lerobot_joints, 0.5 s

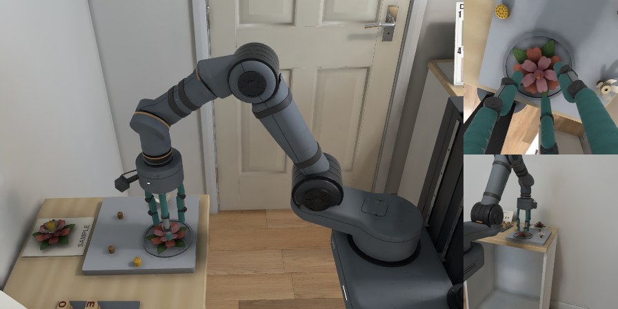R joints 26 -19 21 106 -17 62 90, 539 -112 62, -1 0 -100, 91 -41 -1, 55. Torso joints 688. Base. Camera 375 697 871, 1 -80 -60, -100 1 -2
{"j1.pos": 25.9, "j2.pos": -18.6, "j3.pos": 21.0, "j4.pos": 106.4, "j5.pos": -16.7, "j6.pos": 62.0, "j7.pos": 90.2, "grip.pos": 43, "t1.pos": 687.8, "forward.pos": 0.0, "left.pos": 0.0, "turn_left.pos": 0.0}

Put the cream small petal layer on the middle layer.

{"j1.pos": 31.3, "j2.pos": -15.4, "j3.pos": 25.7, "j4.pos": 96.3, "j5.pos": -18.4, "j6.pos": 68.5, "j7.pos": 74.2, "grip.pos": 38, "t1.pos": 687.8, "forward.pos": -0.1, "left.pos": 0.1, "turn_left.pos": 0.0}
